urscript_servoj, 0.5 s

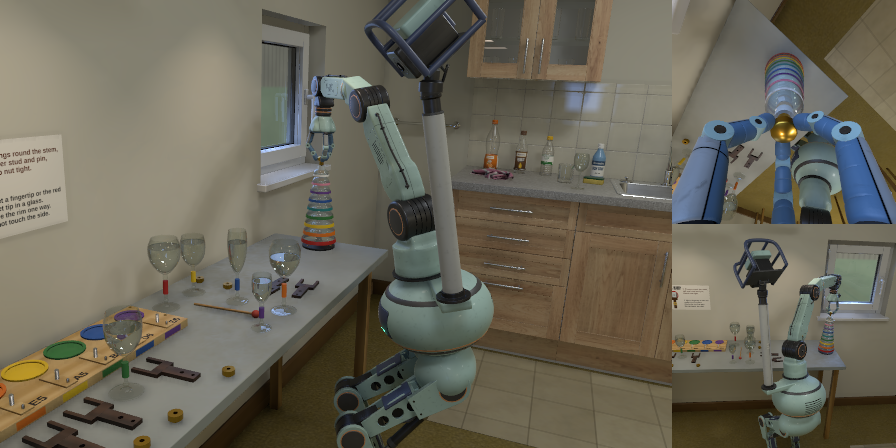R joints 68 24 62 11 91 126, 230 -486 339, 0 1 -100, -97 24 0, 23, tips 0 -19 146, 16 10 146, -18 9 146. Torso joints 154. Base. Camera 244 1582 611, -4 -97 -24, -100 3 4
servoj([1.1934, 0.4109, 1.0748, 0.1887, 1.5917, 2.2013])
rq_move(213)
set_thumb([0.000, -0.019, 0.146])
set_index([0.016, 0.010, 0.146])
set_middle([-0.018, 0.009, 0.146])
set_torso([0.154])
set_base([0.000, 0.000, 0.0000])

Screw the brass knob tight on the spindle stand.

servoj([1.1968, 0.4081, 1.0745, 0.1941, 1.5919, 2.8773])
rq_move(239)
set_thumb([0.000, -0.005, 0.140])
set_index([-0.001, 0.001, 0.136])
set_middle([0.001, -0.003, 0.135])
set_base([0.000, 0.000, -0.0001])
